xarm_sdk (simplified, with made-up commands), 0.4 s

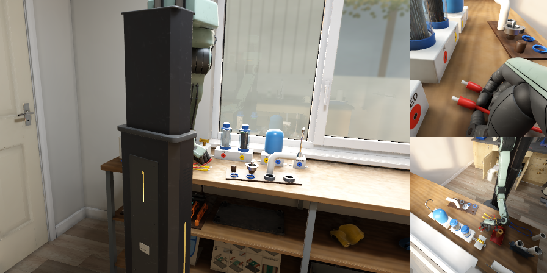R 580 269 -2, 50 2 -87, 5 -100 1, 2, tips 23 41 128, 24 72 131, 8 52 89, -13 48 80. Base. Camera -767 -609 542, 82 53 -23, 55 -84 4
arm.set_servo_cartesian([580.0, 268.8, -1.9, 179.6, -29.9, 3.1])
arm.set_gripper_position(17)
arm.move_thumb(23.1, 40.7, 128.4)
arm.move_index(24.2, 72.1, 130.8)
arm.move_middle(8.0, 52.2, 89.1)
arm.move_ring(-13.3, 48.3, 80.1)
base.move(0.0, 0.0, 0.0)

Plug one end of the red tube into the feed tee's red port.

arm.set_servo_cartesian([580.7, 269.0, -3.7, 179.8, -29.9, 3.1])
arm.set_gripper_position(1)
arm.move_thumb(22.1, 44.6, 129.3)
arm.move_index(25.3, 64.4, 130.9)
arm.move_middle(8.0, 52.2, 89.2)
arm.move_ring(-13.4, 48.4, 79.5)
